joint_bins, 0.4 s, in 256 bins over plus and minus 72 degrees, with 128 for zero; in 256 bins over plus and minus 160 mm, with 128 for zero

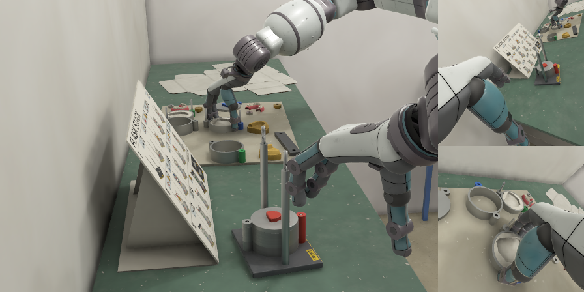R joints 128 76 -120 108 48 -72 98, 670 -560 35, -1 0 -100, 59 -81 -1, 83, tips 21 7 153, 30 111 155, 5 109 154. L joints 83 99 -53 107 134 -61 -46, 552 501 262, 3 -23 -97, -66 73 -19, 119, tips 22 14 152, 30 -130 154, 6 -130 154. Torso joints 450. Base. Camera 734 1163 620, -3 -93 -36, -100 4 -4

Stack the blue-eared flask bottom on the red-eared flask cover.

131 130 132 129 131 124 123 146 128 128 128 128 128 128 128 128 128 128 128 128 128 128 128 128 255 128 128 128 128 128 128 128 128 128 128 128 128 128
